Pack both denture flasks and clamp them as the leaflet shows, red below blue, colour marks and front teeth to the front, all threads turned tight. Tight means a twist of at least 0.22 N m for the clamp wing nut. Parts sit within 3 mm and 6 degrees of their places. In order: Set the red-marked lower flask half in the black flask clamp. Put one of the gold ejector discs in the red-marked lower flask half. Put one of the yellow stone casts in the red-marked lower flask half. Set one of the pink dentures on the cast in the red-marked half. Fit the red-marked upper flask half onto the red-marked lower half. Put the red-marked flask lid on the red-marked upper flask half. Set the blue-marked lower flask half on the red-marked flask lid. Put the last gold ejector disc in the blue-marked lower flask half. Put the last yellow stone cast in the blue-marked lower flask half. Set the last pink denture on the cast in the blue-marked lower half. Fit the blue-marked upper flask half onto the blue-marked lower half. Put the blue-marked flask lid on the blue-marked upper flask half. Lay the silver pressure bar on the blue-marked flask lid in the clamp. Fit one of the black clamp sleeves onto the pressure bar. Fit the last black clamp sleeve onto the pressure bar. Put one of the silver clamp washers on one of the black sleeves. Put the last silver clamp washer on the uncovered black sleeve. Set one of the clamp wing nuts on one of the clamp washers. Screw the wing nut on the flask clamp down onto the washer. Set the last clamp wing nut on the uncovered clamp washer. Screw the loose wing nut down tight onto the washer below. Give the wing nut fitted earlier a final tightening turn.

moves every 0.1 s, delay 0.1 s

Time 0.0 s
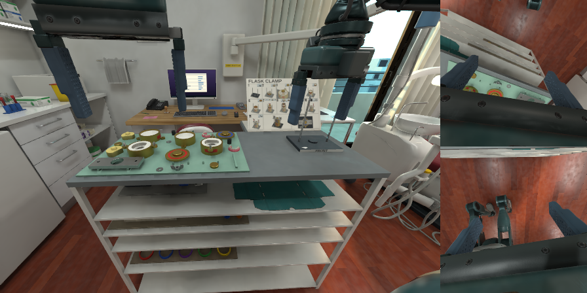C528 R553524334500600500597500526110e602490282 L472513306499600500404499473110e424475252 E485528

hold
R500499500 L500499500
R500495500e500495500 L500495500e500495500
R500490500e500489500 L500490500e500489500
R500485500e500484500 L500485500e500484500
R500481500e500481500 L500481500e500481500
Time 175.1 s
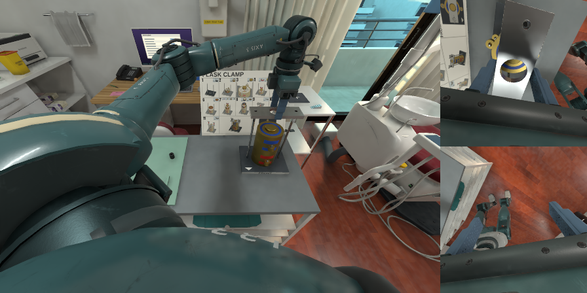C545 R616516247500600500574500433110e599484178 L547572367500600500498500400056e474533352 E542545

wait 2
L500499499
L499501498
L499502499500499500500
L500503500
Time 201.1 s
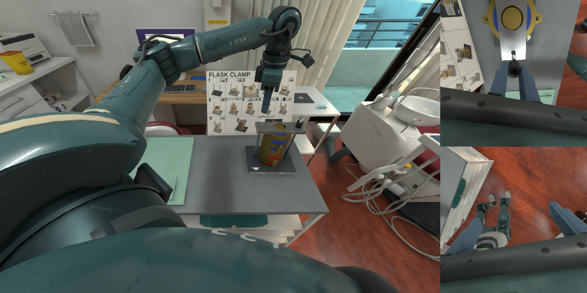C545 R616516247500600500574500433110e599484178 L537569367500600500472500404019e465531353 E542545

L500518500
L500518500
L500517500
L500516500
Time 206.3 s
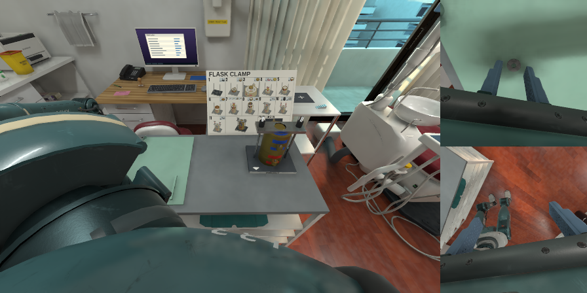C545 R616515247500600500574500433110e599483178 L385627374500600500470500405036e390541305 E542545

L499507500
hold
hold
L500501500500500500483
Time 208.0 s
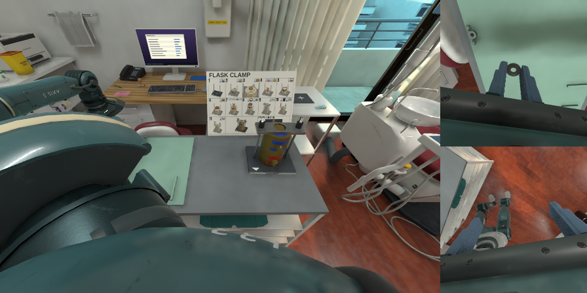C545 R616516247500600500574500433110e599484178 L400602373500600501470500405022e388537299 E542545

L564483497e505500514
L564484497e508503520
L565484498e511503526
L564484497
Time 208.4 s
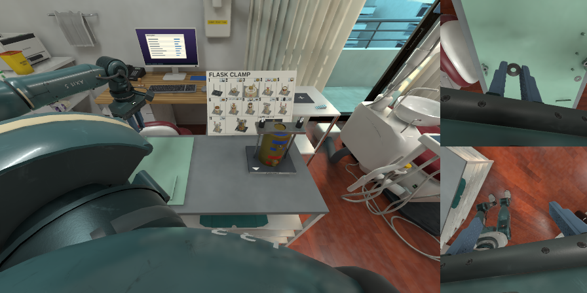C545 R616516247500600500574500433110e599484178 L428594372499600500470500404022e390536305 E542545

L564484497
L564484497
L563484497
L564484497500499499500
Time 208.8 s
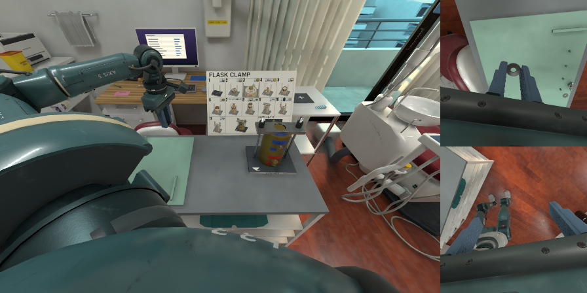C545 R616516247500600500574500433110e599484178 L456587371499600500470500405022e398537319 E542545

L564484497
L563484497
L563484497
Re500500501 L563484497e550495532
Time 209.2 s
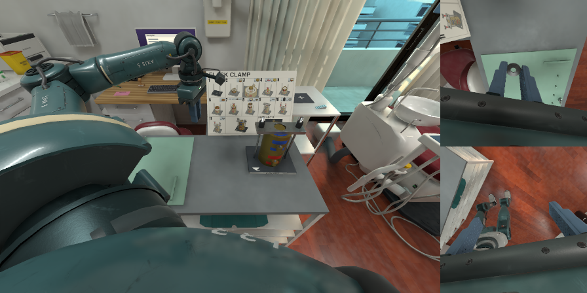C545 R616516247500600500574500433110e599484178 L484580370500600500471500404022e414537337 E542545

L564484497e553492528
L563483497e555491523
L563485497499500499500
L563486497
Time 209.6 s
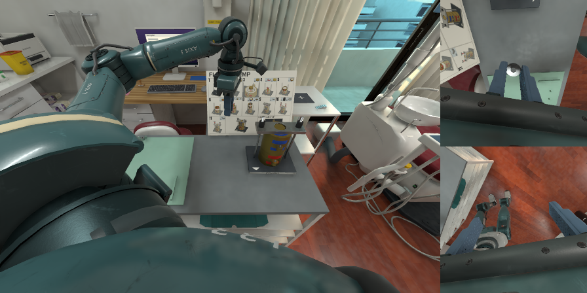C545 R616515247500600500574500433110e599483178 L511572369500600500471500404022e437534349 E542545

L563489497
L562492497
L560496497
L560498498501499500500
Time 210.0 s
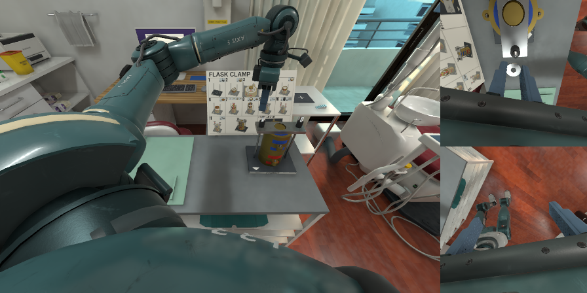C545 R616515247500600500574500433110e599483178 L539568367500600500471499404022e464531353 E542545

L559501498
L557503498
L548503498
L537503499
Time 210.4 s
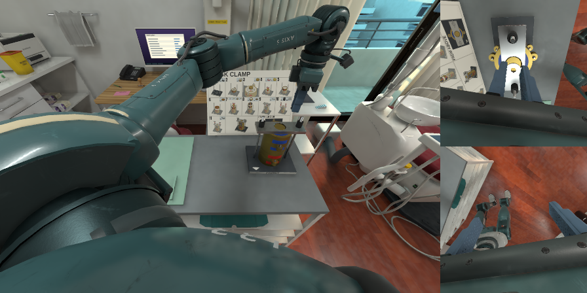C545 R616515247500600500574500433110e599483178 L564568366499600500472500404022e490528348 E542545

L519502501500500499500
L505501502
hold
hold
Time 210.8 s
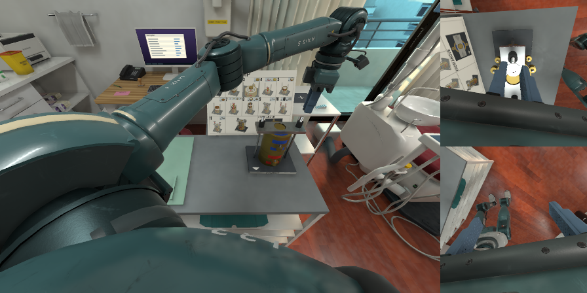C545 R616515247500600500574500433110e599483178 L571568366500600500473500404022e502528342 E542545

hold
L500502500
L500505500
L500506501
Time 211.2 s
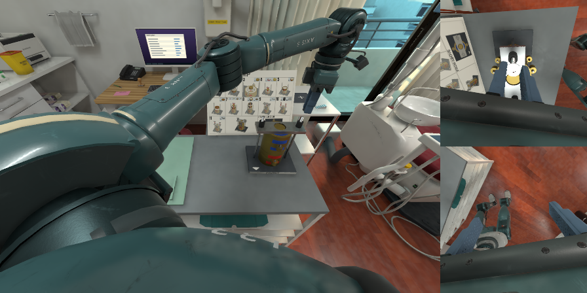C545 R616515247500600500574500433110e599484178 L571569366500600500472500404022e501528342 E542545

L500505501
L500505500
L500506500
L500506500
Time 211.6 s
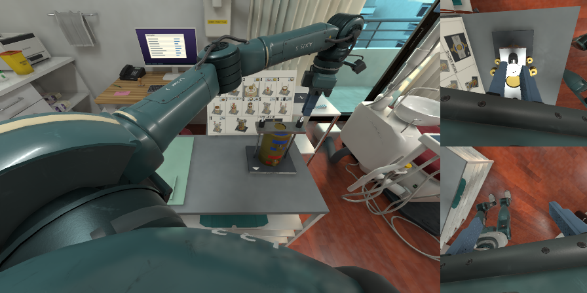C545 R616515247500600500574500433110e599484178 L571571366500600500472500404022e501529343 E542545

L500506500
L500505500
L500505500
L500505500
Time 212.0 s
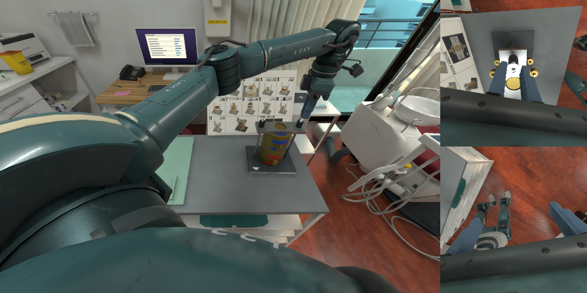C545 R616515247500600500574500433110e599484178 L571574366500600500473500404022e501530343 E542545

L500505500
L500505500
L500507500
L500509500
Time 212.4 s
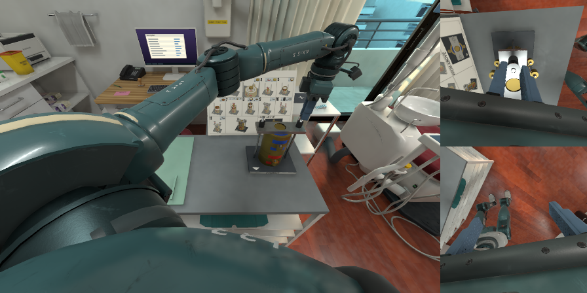C545 R616515247500600500574500433110e599484178 L571576366500600500473500404022e501531343 E542545

L500508501
L501506500
L501505500
L501505500
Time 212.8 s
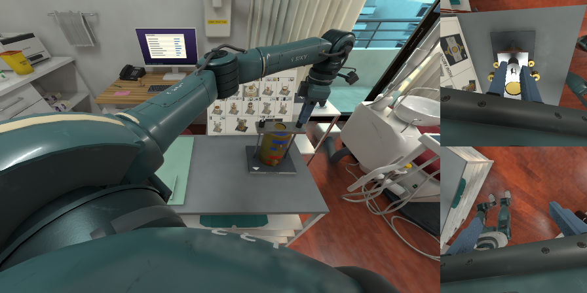C545 R616515247500600500574500433110e599484178 L571579366500600500472500404022e500533344 E542545

L500505501
L500504501
L501502500
hold
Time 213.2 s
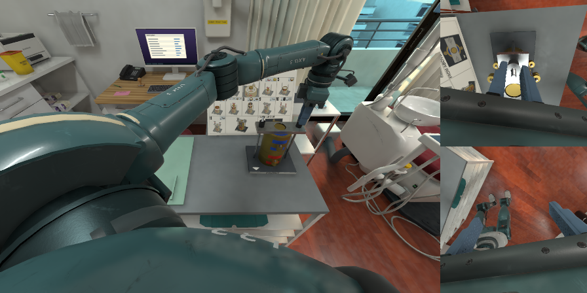C545 R616515247500600500574500433110e599484178 L571580366500600500472500404022e500534344 E542545

hold
hold
L500502500
hold
hold
L500502499
L499502499
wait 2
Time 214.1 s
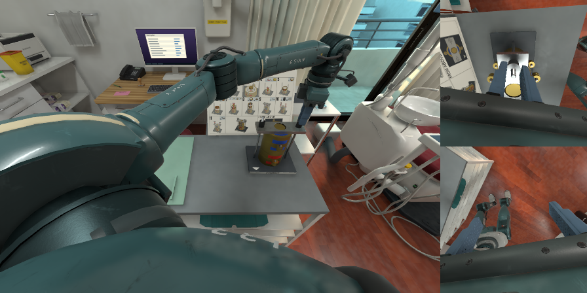C545 R616515247500600500574500433110e599484178 L571580366500600500472500404022e499534344 E542545

L500502500500500500511
hold
hold
hold
